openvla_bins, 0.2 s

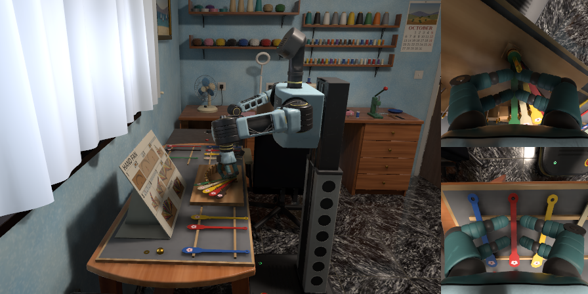R 78 1 1900, 0 95 32, -3 32 -95, 14, tips 19 -15 109, 19 15 109, -19 15 109, -19 -15 109. L 34 149 1454, 6 98 20, 46 15 -88, 1, tips 19 8 109, 19 -9 108, -19 -9 109, -19 9 109. Base. Camera 662, 1 -95 -32

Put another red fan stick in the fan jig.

129 138 133 128 128 128 32 128 128 128 128 128 128 128 128 128 128 128 128 128 128 128 128 128 128 0 128 128 128 128 128 128 128 128 128 128 128 128 128 128 128
